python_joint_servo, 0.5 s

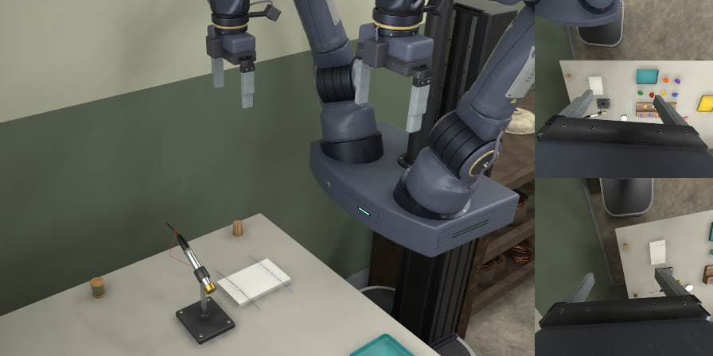R joints -30 24 3 76 -18 91 34, 440 -66 1139, 0 0 -100, 0 100 0, 110. L joints 0 -2 12 82 -20 103 8, 351 275 1210, 0 0 -100, 0 100 0, 110. Torso joints 493. Camera 926 882 1567, -44 -74 -51, -86 51 0
right.servo_j([-0.518, 0.425, 0.057, 1.324, -0.316, 1.588, 0.598])
right.gripper.move(0.110)
left.servo_j([-0.005, -0.034, 0.207, 1.432, -0.345, 1.805, 0.141])
left.gripper.move(0.110)
torso.move(0.493)

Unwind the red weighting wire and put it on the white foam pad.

right.servo_j([-0.500, 0.440, 0.068, 1.318, -0.297, 1.583, 0.544])
left.servo_j([-0.004, -0.034, 0.206, 1.431, -0.344, 1.806, 0.140])
